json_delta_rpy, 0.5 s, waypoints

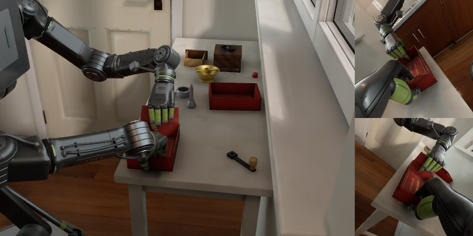R 496 -51 21, 1 19 -98, -2 98 19, 0, tips 16 39 123, 16 55 124, 7 46 62, -10 43 56, -22 42 51. L 485 113 33, 1 -19 -98, -3 98 -19, 0, tips 16 -34 122, 18 -50 120, 6 -44 71, -10 -43 61, -21 -40 56. Base. Camera 719 -895 663, -14 85 -50, 99 17 0

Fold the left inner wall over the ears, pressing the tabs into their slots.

{"right": {"position": {"x": -2.5, "y": -0.9, "z": -10.9}, "rotation": {"roll": -0.4, "pitch": 0.6, "yaw": 0.1}, "thumb": {"thumb_x": 1.5, "thumb_y": 13.6, "thumb_z": -5.1}, "index": {"index_x": 1.7, "index_y": -12.4, "index_z": -5.0}, "middle": {"middle_x": -0.1, "middle_y": -0.5, "middle_z": 1.1}, "ring": {"ring_x": -0.1, "ring_y": 0.2, "ring_z": 0.2}, "little": {"little_x": 0.3, "little_y": 0.0, "little_z": 0.1}}, "left": {"position": {"x": -0.3, "y": 4.6, "z": -7.3}, "rotation": {"roll": 0.3, "pitch": 0.8, "yaw": 0.3}, "thumb": {"thumb_x": 2.0, "thumb_y": -20.7, "thumb_z": -8.2}, "index": {"index_x": 1.2, "index_y": 7.0, "index_z": -3.0}, "middle": {"middle_x": -0.1, "middle_y": -1.3, "middle_z": -4.4}, "ring": {"ring_x": -0.2, "ring_y": -1.9, "ring_z": -2.6}, "little": {"little_x": 0.0, "little_y": -1.1, "little_z": -3.1}}}
